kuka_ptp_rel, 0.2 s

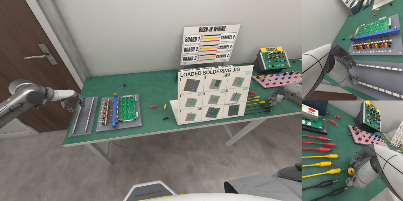R joints 20 75 -31 52 72 -37 23, 521 -880 7, 0 0 -100, 77 -64 0, 40, tips 14 23 134, 26 79 136, 7 78 136, -11 44 71. L joints 26 66 -28 112 78 -60 -13, 599 341 71, 0 0 -100, -64 77 0, 31, tips 15 -27 134, 25 -74 135, 7 -74 135, -12 -75 131. Torso joints 711. Base. Camera 132 -13 597, 66 -10 -75, -15 -99 0

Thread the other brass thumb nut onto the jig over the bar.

R: PTP_REL {A1 0.04, A2 -0.02, A3 -0.01, A4 -0.06, A5 0.01, A6 -0.01, A7 -0.05}
R: GRIP(36.7)
R: SET_thumb({thumb_x 0.4, thumb_y 1.4, thumb_z 0.1})
R: SET_index({index_x 0.0, index_y -2.8, index_z -0.1})
R: SET_middle({middle_x 0.0, middle_y -2.0, middle_z 0.0})
L: GRIP(30.6)
